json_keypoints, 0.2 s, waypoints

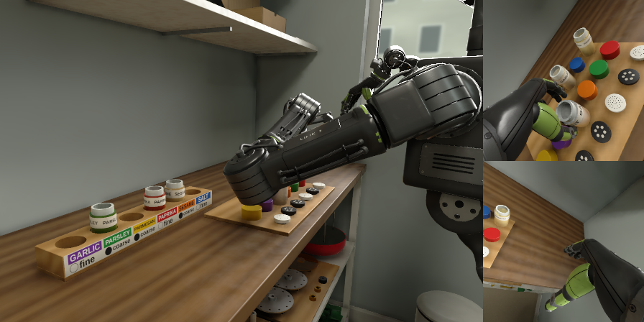R 453 -369 255, 0 -1 -100, 100 0 0, 96, tips 15 -12 123, 21 106 124, 4 106 125, -13 107 122, -28 104 102. L 461 61 94, 0 0 -100, -97 24 0, 61, tips 15 -8 125, 24 -85 126, 6 -83 126, -10 -40 66, -21 -39 60. Base. Camera -132 811 333, 69 -69 -21, -70 -71 2
{"right": {"points": [453.1, -368.3, 375.3, 394.7, -369.0, 255.5, 510.7, -368.9, 255.1], "thumb": [15.0, -12.0, 123.1], "index": [21.1, 105.6, 124.2], "middle": [4.0, 106.3, 125.3], "ring": [-12.5, 106.7, 121.6], "little": [-28.1, 104.4, 102.2]}, "left": {"points": [460.4, 61.4, 213.8, 421.7, 71.0, 93.6, 500.1, 51.8, 93.9], "thumb": [14.9, -8.4, 124.6], "index": [23.9, -84.7, 125.6], "middle": [6.1, -83.5, 125.8], "ring": [-9.6, -39.9, 65.9], "little": [-21.3, -39.3, 60.0]}, "base": [0.0, 0.0, 0.000]}

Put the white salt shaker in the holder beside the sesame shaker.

{"right": {"points": [453.1, -368.3, 375.2, 394.7, -369.1, 255.4, 510.7, -369.0, 255.0]}, "left": {"points": [461.0, 61.7, 200.1, 426.3, 70.3, 80.0, 496.6, 53.1, 80.3], "thumb": [14.9, -12.5, 124.6], "index": [23.9, -80.2, 125.6], "middle": [6.1, -77.8, 125.8], "ring": [-9.6, -39.9, 66.1], "little": [-21.1, -39.3, 60.0]}}
